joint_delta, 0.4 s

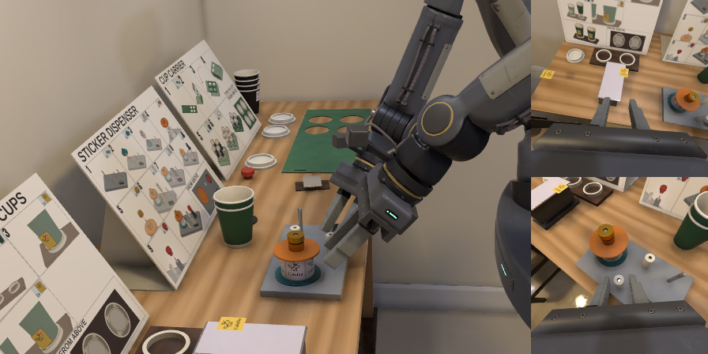R joints -42 44 -30 123 -47 -21 -151, 467 -10 868, 49 41 -77, 64 -77 0, 34. L joints 12 -3 4 132 109 -13 55, 434 292 997, 67 6 -74, 9 -100 0, 34. Torso joints 492. Base. Camera 349 1086 1444, 19 -90 -39, -98 -18 -7

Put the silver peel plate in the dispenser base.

R658394643502375646648504 L500501500499500500500500
